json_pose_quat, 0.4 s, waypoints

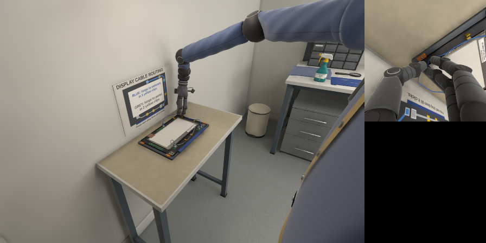R 964 -428 868, -1 23 -97, -86 50 12, 0, tips 0 -8 174, 15 21 178, -15 7 176. Base. Camera 164 330 1468, 61 -59 -52, -72 -70 -5
{"arm": {"position": [0.964, -0.428, 0.868], "rotation": [0.054, -0.488, 0.865, 0.102], "gripper": 0.000, "thumb": [0.000, -0.008, 0.174], "index": [0.015, 0.021, 0.178], "middle": [-0.015, 0.007, 0.176]}, "base": [0.000, 0.000, 0.000]}

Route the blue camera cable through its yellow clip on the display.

{"arm": {"position": [0.956, -0.426, 0.866], "rotation": [0.047, -0.448, 0.887, 0.097], "thumb": [0.000, -0.007, 0.174], "middle": [-0.015, 0.006, 0.175]}}
